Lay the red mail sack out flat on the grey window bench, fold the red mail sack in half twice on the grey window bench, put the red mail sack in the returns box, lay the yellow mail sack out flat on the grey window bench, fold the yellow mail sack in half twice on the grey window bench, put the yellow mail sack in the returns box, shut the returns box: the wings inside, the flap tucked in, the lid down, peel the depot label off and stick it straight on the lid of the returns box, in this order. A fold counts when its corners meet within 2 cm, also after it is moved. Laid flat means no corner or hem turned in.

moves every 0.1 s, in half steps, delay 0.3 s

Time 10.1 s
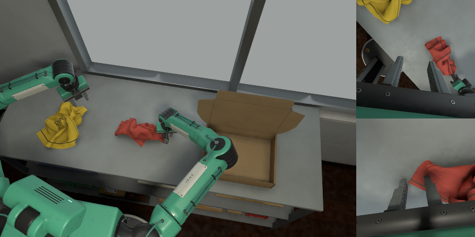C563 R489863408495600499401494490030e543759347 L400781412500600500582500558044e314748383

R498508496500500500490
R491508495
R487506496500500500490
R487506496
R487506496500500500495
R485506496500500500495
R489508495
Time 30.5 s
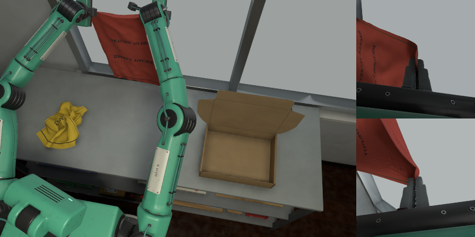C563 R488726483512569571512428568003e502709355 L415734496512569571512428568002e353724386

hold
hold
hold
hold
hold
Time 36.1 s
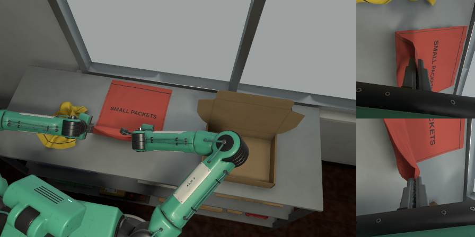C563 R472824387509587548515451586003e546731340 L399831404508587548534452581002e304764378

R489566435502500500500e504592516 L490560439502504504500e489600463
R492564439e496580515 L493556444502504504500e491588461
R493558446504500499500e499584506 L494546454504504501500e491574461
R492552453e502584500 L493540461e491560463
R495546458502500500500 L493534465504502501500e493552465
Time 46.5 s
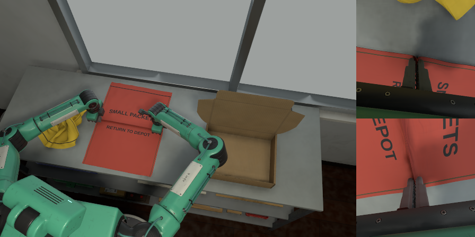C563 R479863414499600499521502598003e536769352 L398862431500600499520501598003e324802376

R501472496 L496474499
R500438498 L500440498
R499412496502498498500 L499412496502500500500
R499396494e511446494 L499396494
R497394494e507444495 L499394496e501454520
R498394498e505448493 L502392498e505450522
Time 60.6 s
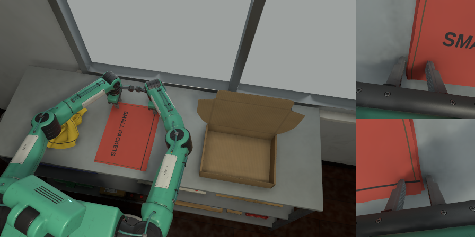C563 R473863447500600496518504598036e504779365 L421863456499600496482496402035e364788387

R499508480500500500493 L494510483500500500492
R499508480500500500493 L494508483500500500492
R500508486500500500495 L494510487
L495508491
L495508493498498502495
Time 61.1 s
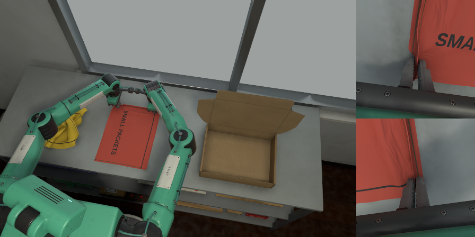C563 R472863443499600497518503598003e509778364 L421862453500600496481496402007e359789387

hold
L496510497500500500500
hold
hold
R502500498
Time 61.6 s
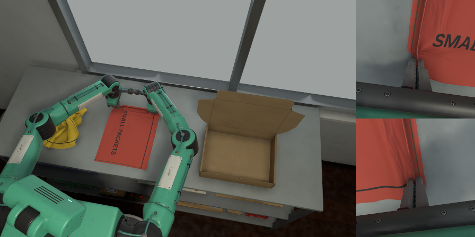C563 R472863442499600497518503598002e510778364 L421862452499600496482496402003e358789387

R501500496498500498510
R502496498500500498505
R502488500500500500500
R502480504498502500507
R501472508498502500517
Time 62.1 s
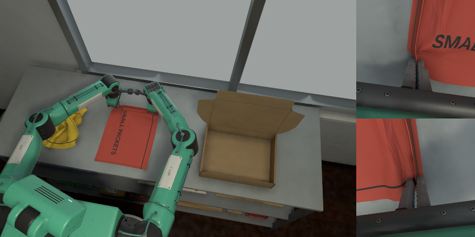C563 R472863442500600496518504598012e510778364 L421862452500600497482497402003e358789387

R502464512498500500500
R504462514498500500515
R501468510498500500500
R501478506
hold
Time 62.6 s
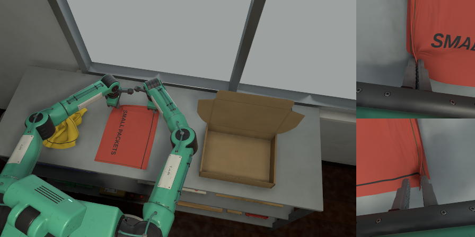C563 R473856445499600495519505598031e508775365 L421862452500600497482497402003e358789387

R500496500
hold
hold
R494508499
R490520501500498500500
R488532502
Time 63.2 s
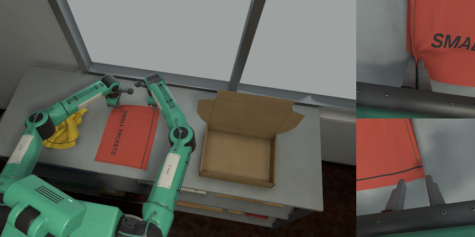C563 R473852446499600494519506598036e507774365 L421862452500600497482497402003e358789387

R488536502500498500503
R490530501
R496518501
R500508498
hold
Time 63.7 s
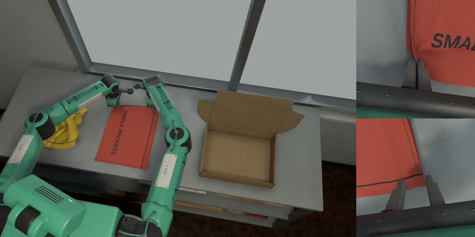C563 R471860447499600494517507598036e502779366 L421862452500600497482497402003e358789387

hold
hold
hold
hold
R500500498
R500504498
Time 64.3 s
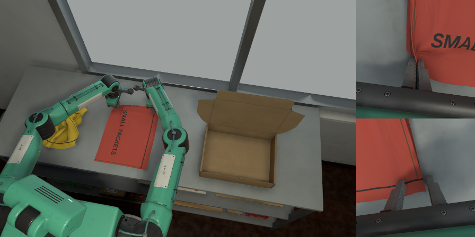C563 R470862447499600494517506598039e501780366 L421862452500600497482497402003e358789387

R498508496
R499508496
R499508496
R500508498
R500510498
hold
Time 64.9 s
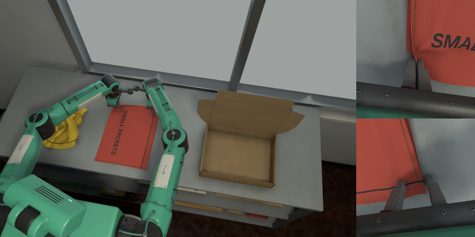C563 R470863447499600494517506598039e500781366 L421862452500600497482497402003e358789387

hold
hold
R499510494500500500490
R499510490
R498510488498500500490
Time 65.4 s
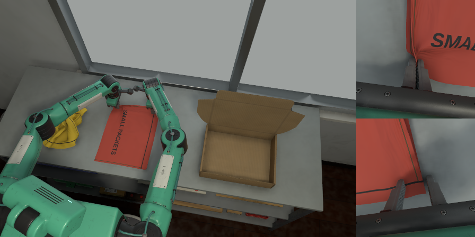C563 R470863447499600494517506598039e499781366 L421862452500600497482497402003e358789387

R498508486
R498508486496500502490
R498508484494498503500
R498508484492500501495
R498508482492500501495
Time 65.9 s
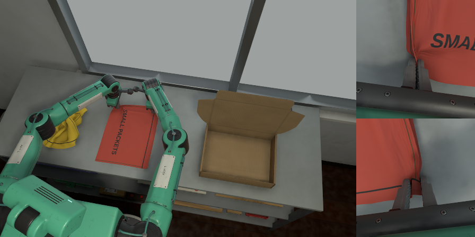C563 R470863445499600492517508598010e501781366 L421862452500600497482497402003e358789387

R500508486
hold
hold
hold
R501498490502500498500 L495500495
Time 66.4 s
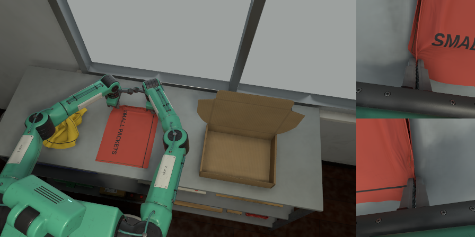C563 R469863443498599488517512598003e502781366 L421862452500600497482497402003e358789387

R500486486506500497500 L493488489504500501500
R499466480514500498500 L491466481510500499500
R498444472522502497500 L490446473514498498500
R495434458526502495500 L489436461516498498500
R493434446526500495500e573452474 L487434449518500498500
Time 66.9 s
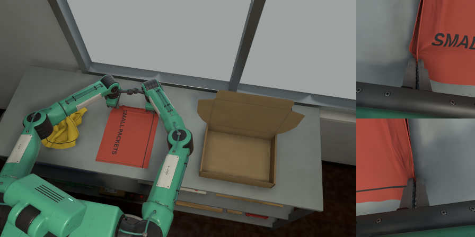C563 R469860441499600493517507598003e510778364 L420860450500600500482500402003e352788388

R489436435526500497500e571450471 L486436437520500497500
R486440427524500497500e564456467 L486442427522500497500
R485452415522500495500e554464469 L483454417522500497500
R484462409522500495500 L482464412522500495500
R484480407520500497500 L482480408520500495500e447498483
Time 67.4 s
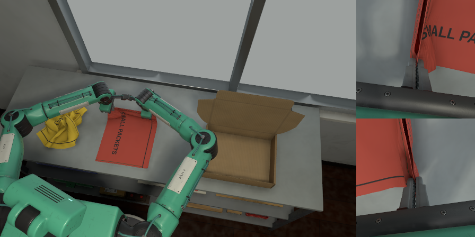C563 R467844427504598517517482597003e532765355 L417843436503598518483519403003e331783386

R484492405520500497500 L482494406520500497500e457502483
R485506413516500496500 L485508413518500498500
R486518421514500496500 L486520421514500498500
R487528429512500498500 L487526429512500498500
R489532431512500498500 L487532433512500498500
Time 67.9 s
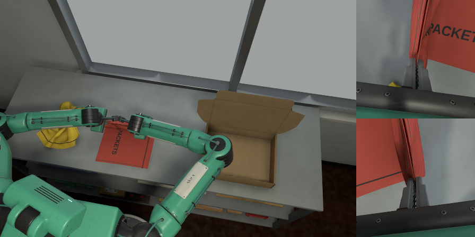C563 R463839402507593536516463591003e542762348 L413839411507593537484538409002e317783381

R489530435510500497500 L488532437512500498500
R490530441508500497500e496528501 L488528441510500499500
R492522455508500499500e494522501 L492520455508500499500
R496514470506500499500e496514501 L494514471
R498506486 L498508484
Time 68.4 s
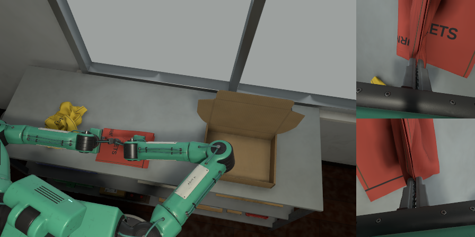C563 R460847385509588546516453587003e543770347 L409847394508588547484548414002e313791377

hold
hold
hold
hold
R501504494 L497502494502498500500
R500512488502498500500 L496510488504498499500
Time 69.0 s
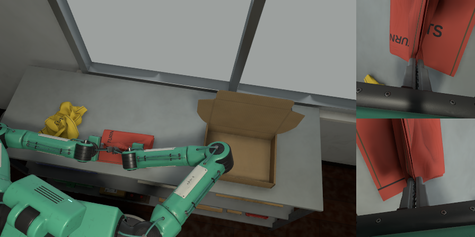C563 R459849381509587548515451586003e542771347 L409849390509587548484549414002e313793376

R501520480506498499500 L497520478506498499500
R503526475508498497500 L496526470508498499500
R502532471508496497500 L496530466508496501500
R503530473508496499500 L494528471508496501500
R503524477506498499500 L495522476506496499500e505516495
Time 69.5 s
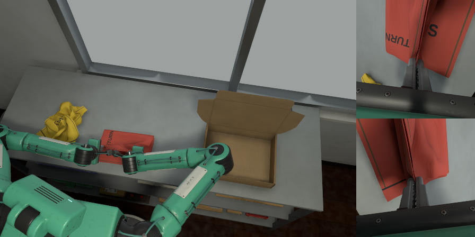C563 R459853378509585551514448584003e542775346 L408853386509585552486553416002e313796375

R504514485 L496514484504498499500
R503506492502500498500
L496500497
hold
hold
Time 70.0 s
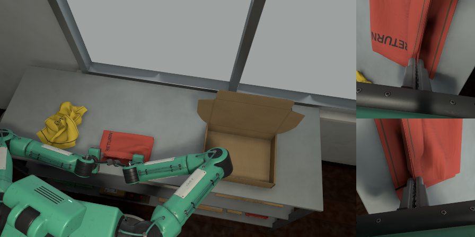C563 R459858373508583555512444582003e542781345 L408858381508583556488556418002e314801373

hold
R500498498500500500500 L500498498500500500500
hold
hold
hold
R500498498500500500500 L500498498
hold
hold
hold
R500498498500500500523 L500498498500500500524
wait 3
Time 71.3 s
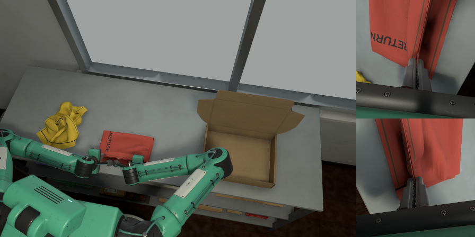C563 R459858373507583555512444582003e542781345 L408858381508583556488556418002e315801373

R500498498 L498498498
R501492496 L496492497
R503484492496502499500 L495484491496498502500
R500472482492502499500 L496472482490498503500
R497462478486500502500 L497464478486500502500
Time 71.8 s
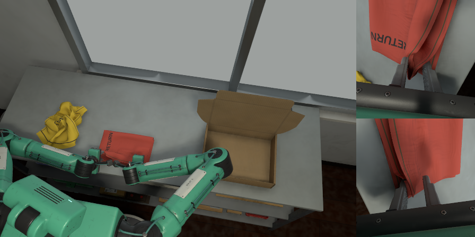C563 R459858373507583555512444582026e543780344 L408857380508583555488556418026e314801373

R497458480478500503500 L495458480478500503500
R498456486468500504505 L498456484468498504505
R499456494460500505500 L499456492460498505500
R500456498457502508505 L500458498456500506510
R500458500457502508500 L500458500456500506500
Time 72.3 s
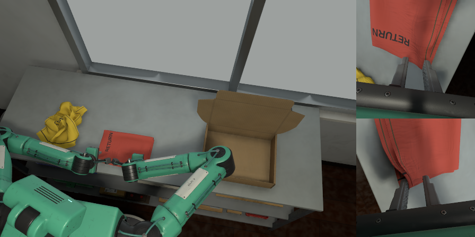C563 R459850369507590543513457589026e545772344 L407849376506590543487544411026e314796375

R498462500460500505506 L502462498458500505506
R498472498470500504500e499478504 L501472496470500504500
R499482496480500505500e496484502 L500482498480500503500
Re498494502 L500490498
R500498498498500500500 L500496498
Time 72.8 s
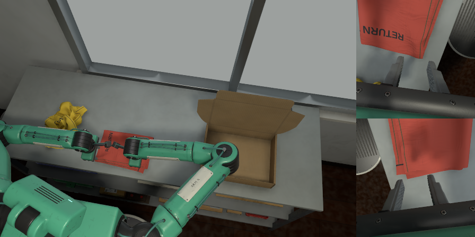C563 R459839369502600506515493599042e546763344 L407838376500600506487506401042e315789378

hold
hold
hold
R499500496
R498508488498500500500
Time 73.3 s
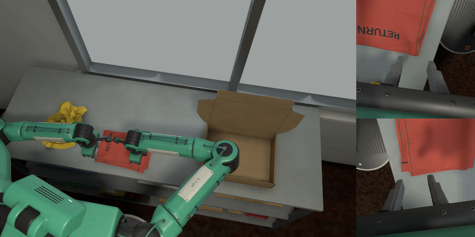C563 R459837369500600500515500599042e546762344 L407837376499600500486500401042e315788379

R497522480494500501497
R496542466492502501500
R494558456490502501495
R494566452488502502500
R495566458488502502496
R498558470492502501500
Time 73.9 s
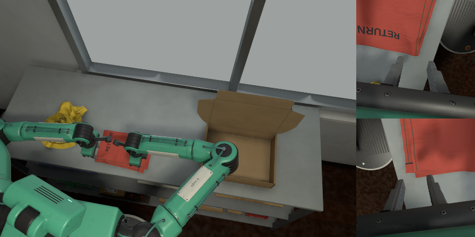C563 R458844363500600495515505599034e546768344 L407837376499600500486500401042e315789379

R500548482
R499532492
R499518496
R500506500
hold
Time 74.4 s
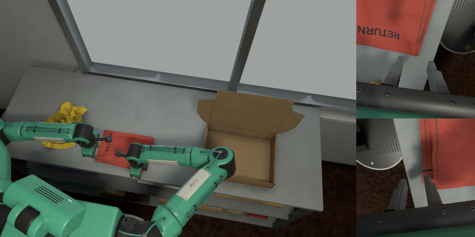C563 R457860355499599488517512598030e545778343 L407837376499600500486500401042e315789379

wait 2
R500500498
hold
R500502498
hold
R502502500
R507502505
R511502509
R511502511
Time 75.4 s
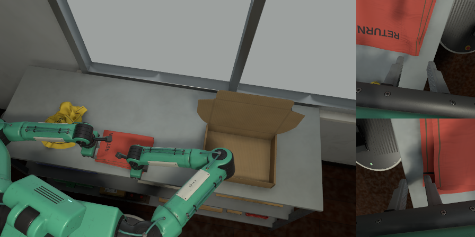C563 R457862356499599489517512598030e545778343 L407837376499600500486500401042e315788379

R511502511
R511502511
R509502507
hold
R502502500
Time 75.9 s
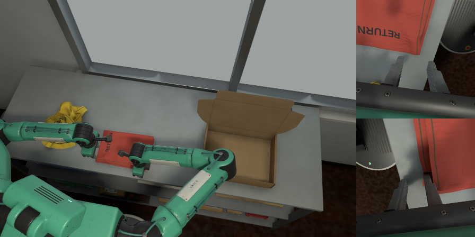C563 R460862359498599488517512598030e546777342 L407837376499600500486500401042e315789379

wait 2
R500492498
R500484500
R500468502502500500500
R497450504504500499500
R491434509510500499500
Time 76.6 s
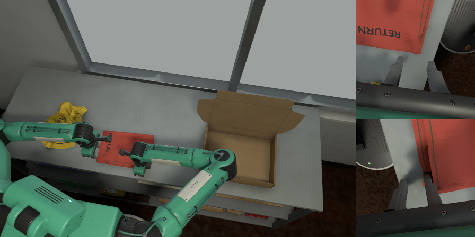C563 R461861359498599488517512598030e547776342 L407837376499600500486500401042e315789379

R490432513514500498500
R492444513512500498500
R493460509510500499500
R496480502
R498492500
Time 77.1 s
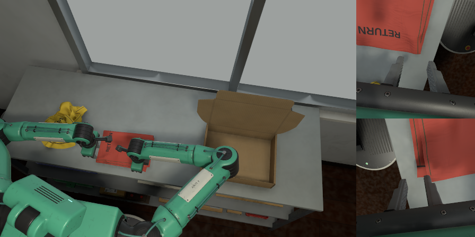C563 R459846362499600496517504599030e547769342 L407837376499600500486500401042e315788379

hold
hold
R498506500 L501510506
R497516504502500500504e497504504 L504524516500502500500
R495530509504500499500e491512507 L508542527500504498500
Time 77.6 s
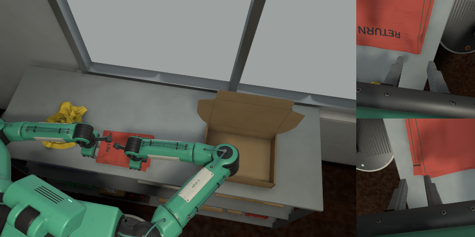C563 R459843363500600499517501599030e547767343 L407837376499600500486500401042e315788379

R495540511504502499511e489518507 L509558539500504498500
R495546511504502499500 L509564541
R495546509504500499504 L509562537500502500500
R499542504 L507552525
R500536500 L504542516
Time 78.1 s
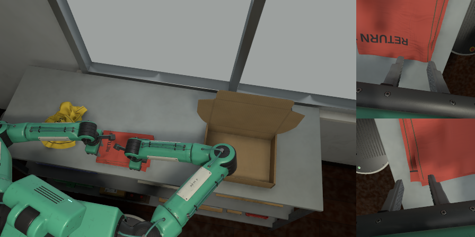C563 R457852366500600502518498598044e545771344 L409849385500600500484500401042e316793378

R500526498 L501528510
R500516498 L501516506
R500508498 L500506502
hold
hold
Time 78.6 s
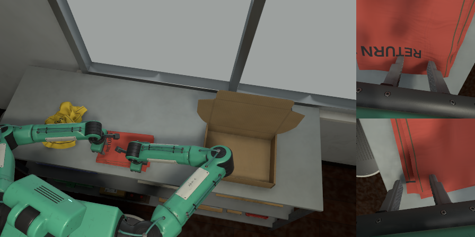C563 R457861367500600503517497598048e543777345 L410860390500600499483499401042e318797377

hold
L500500498
L500502498
L500502498
L500502498
L500504498
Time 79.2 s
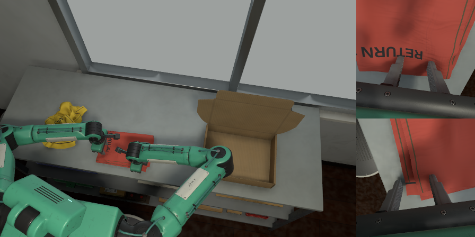C563 R457861367500600503517497598048e543777345 L410861390500600500483500401042e318798377

L500504498
L500502498
hold
hold
L500500498
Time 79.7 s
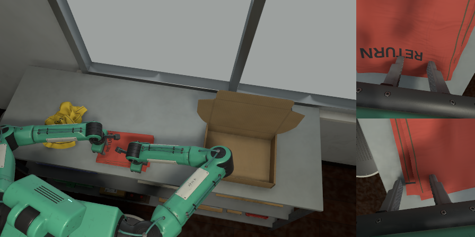C563 R457861367500600503517497598048e543777345 L410862390500600500483500401042e319798376

R500502498 L500502498
R500504498
R498504498 L500502498
R498504498
R500504498 L500504498
R502504498500500500493
R503504494
R503504490500500500493
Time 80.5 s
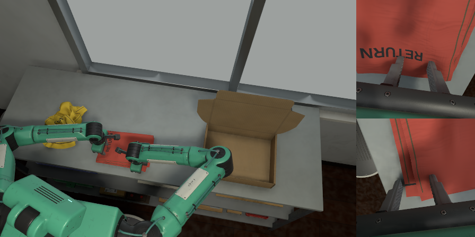C563 R457862367500600503517497598048e543777345 L410862390500600500483500401042e319798376

R504504487
R504504487498500500493
R504504487 L500502498
R502506488
hold
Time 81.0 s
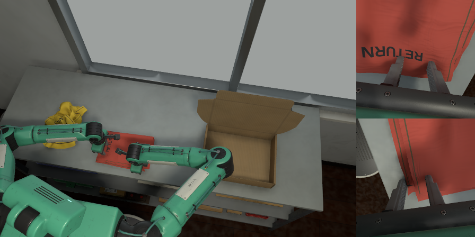C563 R458862365500600504517496598028e544778344 L410862390500600500483500401042e319798376

hold
hold
R503494496 L500494498
R503482496 L500484498
R501462496 L500468498
